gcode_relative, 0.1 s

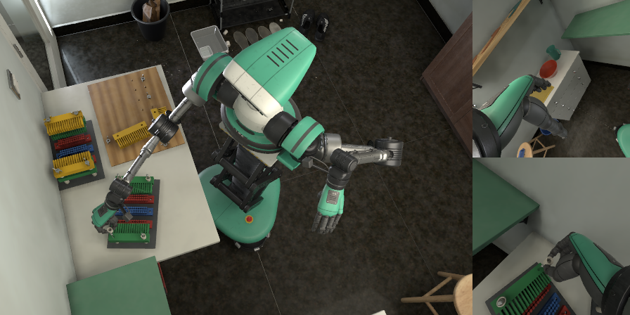R 671 -152 195, 7 19 -98, 93 -36 0, 5, tips 15 33 124, 16 60 125, 7 45 63, -10 42 56, -22 42 51. L 198 401 482, 1 0 -100, -87 -50 -1, 96, tips 15 12 123, 21 -106 124, 4 -106 125, -13 -107 122, -28 -104 102. Base. Camera 727 388 1766, -35 -22 -91, -65 75 7

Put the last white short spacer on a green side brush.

T1 G91 G1 X-0.3 Y0.0 Z-6.7 A0.0 B0.0 C0.0 S0.0
